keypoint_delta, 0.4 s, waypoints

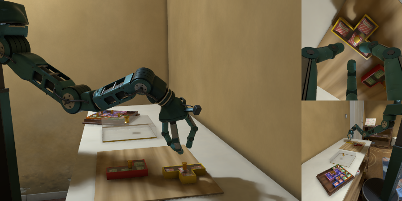R 86 315 895, 20 98 0, -94 19 -29, 34, tips 0 -25 152, 22 13 152, -22 13 152. Base. Camera 1214, -1 18 98, 100 3 0

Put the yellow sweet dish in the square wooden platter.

R506518487509498497499502499t500501500i499499500m501499500 B500500500
